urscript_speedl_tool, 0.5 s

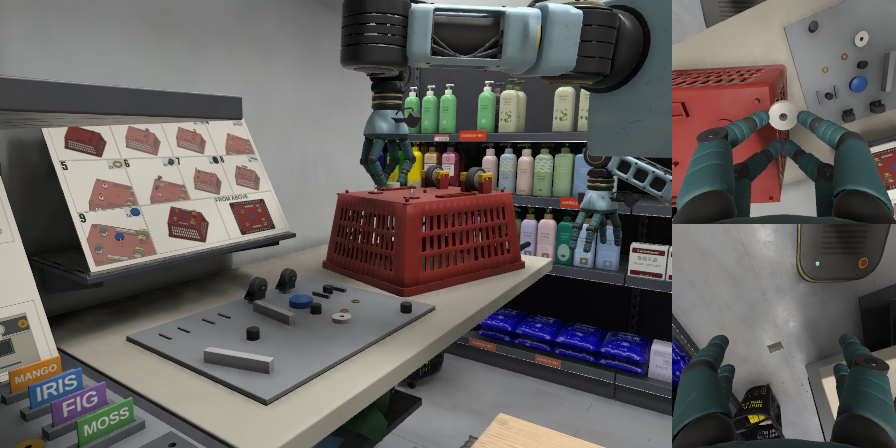R 649 257 1214, 0 100 0, -85 0 -52, 112, tips 19 -66 131, 19 66 131, -19 66 131, -19 -66 131. L 99 77 990, -1 100 -1, -85 -1 -52, 28, tips 19 21 131, 19 -23 131, -19 -7 131, -19 5 130. Base. Camera 303, 0 17 99, 100 0 0

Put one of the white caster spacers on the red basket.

speedl(in_tool([0.000, -0.002, 0.001, 0.00, 0.00, 0.00]), a=5) # right
rq_move(0) # right
set_thumb([0.000, 0.000, 0.000]) # right
set_index([0.000, 0.000, 0.000]) # right
set_middle([0.000, 0.000, 0.000]) # right
set_ring([0.000, 0.000, 0.000]) # right
speedl(in_tool([-0.079, -0.134, -0.026, 0.00, 0.01, 0.07]), a=5) # left
rq_move(226) # left
set_thumb([0.000, 0.000, 0.000]) # left
set_index([0.000, 0.000, 0.000]) # left
set_middle([0.000, 0.000, 0.000]) # left
set_ring([0.000, 0.000, 0.000]) # left
set_base([0.000, 0.000, 0.000])
